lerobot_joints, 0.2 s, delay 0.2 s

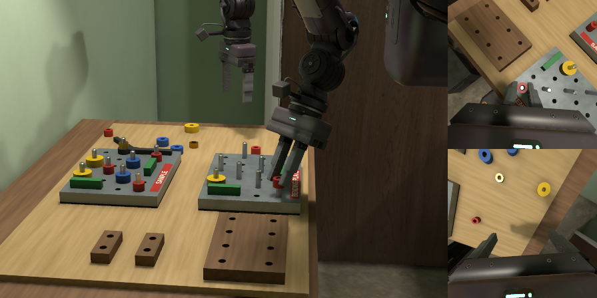R joints 121 61 -134 108 -70 8 -77, 444 -334 119, 0 0 -100, 50 -87 0, 110. L joints 113 -8 -128 127 -71 -8 84, 324 97 73, 32 32 -89, 71 -71 0, 20. Torso joints 779. Base. Camera 297 1242 523, 11 -94 -33, -99 -11 0
{"right_j1.pos": 120.8, "right_j2.pos": 61.2, "right_j3.pos": -134.1, "right_j4.pos": 108.0, "right_j5.pos": -69.9, "right_j6.pos": 8.4, "right_j7.pos": -77.1, "right_grip.pos": 100, "left_j1.pos": 112.7, "left_j2.pos": -8.0, "left_j3.pos": -127.7, "left_j4.pos": 127.3, "left_j5.pos": -71.4, "left_j6.pos": -7.7, "left_j7.pos": 83.8, "left_grip.pos": 19, "t1.pos": 778.6, "forward.pos": 0.0, "left.pos": 0.0, "turn_left.pos": 0.0}

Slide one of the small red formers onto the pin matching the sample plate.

{"right_j1.pos": 120.8, "right_j2.pos": 61.2, "right_j3.pos": -134.1, "right_j4.pos": 108.1, "right_j5.pos": -70.0, "right_j6.pos": 8.4, "right_j7.pos": -77.1, "right_grip.pos": 100, "left_j1.pos": 109.7, "left_j2.pos": -9.6, "left_j3.pos": -130.4, "left_j4.pos": 125.0, "left_j5.pos": -70.3, "left_j6.pos": -10.2, "left_j7.pos": 83.8, "left_grip.pos": 0, "t1.pos": 778.7, "forward.pos": 0.0, "left.pos": 0.1, "turn_left.pos": 0.0}
